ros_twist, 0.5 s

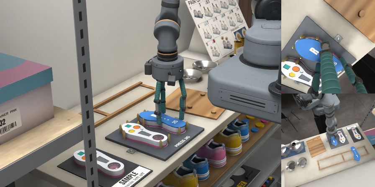R 377 10 44, -1 0 -100, -10 -99 0, 74. Camera -386 1154 740, 55 -73 -41, -80 -60 -2

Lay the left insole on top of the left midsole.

twist: {linear: {x: 0.005, y: 0.006, z: 0.022}, angular: {x: 0.00, y: 0.00, z: 0.00}}
gripper: {position: 0.079}
